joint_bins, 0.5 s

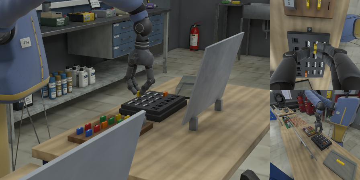R joints 122 27 -119 112 -67 23 7, 694 -93 110, -4 0 -100, -96 26 4, 5, tips 0 -14 176, 15 14 178, -15 13 178. Torso joints 598. Base. Camera 1142 -1852 624, -25 93 -27, 97 26 1

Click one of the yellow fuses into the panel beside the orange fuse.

116 94 132 86 129 138 124 0 128 128 128 128 128 128 128 128 128 128 128 128 128
